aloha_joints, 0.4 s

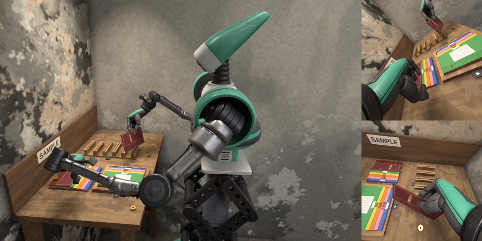R joints 3 36 1 132 43 -88 54, 411 -201 1000, -4 49 -87, 95 -26 -19, 0, tips 14 40 124, 22 54 125, 3 51 125, -10 42 56, -22 42 51. L joints 42 27 -24 72 84 -81 -68, 544 136 949, 5 -26 -97, -15 95 -26, 17, tips 17 -25 106, 17 -70 108, 6 -43 75, -10 -40 66, -21 -39 60. Torso joints 334. Base. Camera 144 908 1500, 2 -94 -35, -100 -4 6
[0.728, 0.464, -0.418, 1.261, 1.466, -1.412, -1.181, 0.18, 0.017, -0.025, 0.106, 0.017, -0.070, 0.108, 0.006, -0.043, 0.075, -0.010, -0.040, 0.066, -0.021, -0.039, 0.060, 0.044, 0.626, 0.022, 2.306, 0.743, -1.531, 0.935, 0.00, 0.014, 0.040, 0.124, 0.022, 0.054, 0.125, 0.003, 0.051, 0.125, -0.010, 0.042, 0.056, -0.022, 0.042, 0.051, 0.334, 0.000, 0.000, 0.000]

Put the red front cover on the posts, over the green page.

[0.728, 0.465, -0.418, 1.261, 1.466, -1.412, -1.181, 0.18, 0.017, -0.024, 0.106, 0.017, -0.070, 0.108, 0.006, -0.043, 0.075, -0.010, -0.041, 0.066, -0.021, -0.039, 0.060, 0.113, 0.492, -0.116, 2.308, 0.615, -1.659, 1.258, 0.00, 0.017, 0.068, 0.111, 0.020, 0.040, 0.119, 0.005, 0.038, 0.117, -0.010, 0.043, 0.056, -0.021, 0.042, 0.051, 0.334, 0.000, 0.000, 0.000]
